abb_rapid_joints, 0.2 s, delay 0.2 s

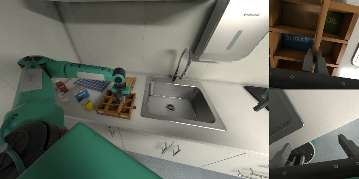R joints 105 58 -95 92 -82 97 -146, 611 -388 217, 0 0 -100, 0 -100 0, 110. L joints 102 68 -110 127 87 -80 76, 447 317 72, 1 0 -100, 31 -95 0, 7. Torso joints 670. Base. Camera 128 40 557, 64 36 -68, 49 -87 0
T_ROB_R: MoveAbsJ [105.0,57.8,-95.2,91.8,-81.8,97.1,-145.8], vmax, fine, tool0;
T_ROB_R: g_MoveTo 110.0;
T_ROB_L: MoveAbsJ [101.9,68.4,-110.4,127.2,87.3,-79.8,76.3], vmax, fine, tool0;
T_ROB_L: g_MoveTo 7.3;
Set_torso [670.0];
Set_base [0.0,0.0,0.0];

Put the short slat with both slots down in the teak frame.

T_ROB_L: MoveAbsJ [98.5,68.0,-111.6,126.5,83.7,-77.0,76.7], vmax, fine, tool0;
T_ROB_L: g_MoveTo 0.4;
Set_base [0.0,-0.1,0.0];
